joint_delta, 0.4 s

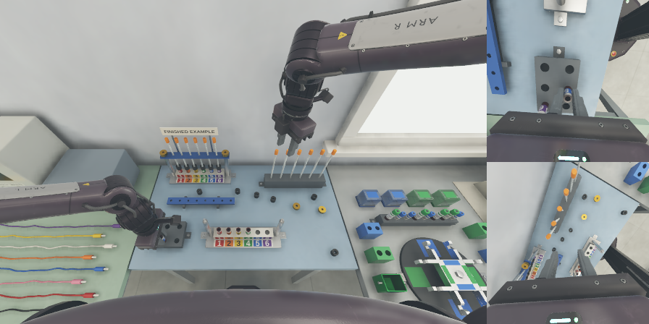R joints 127 21 -130 96 -61 31 -140, 515 -124 1162, 0 1 -100, -86 -50 0, 38. L joints 83 64 -124 116 -53 -20 -134, 331 279 902, 0 0 -100, -100 0 0, 16. Torso joints 879. Base. Head 0 52. Camera 131 1 1583, 61 0 -79, 0 -100 0

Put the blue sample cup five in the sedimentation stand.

L509507504511487502505497 B500500500
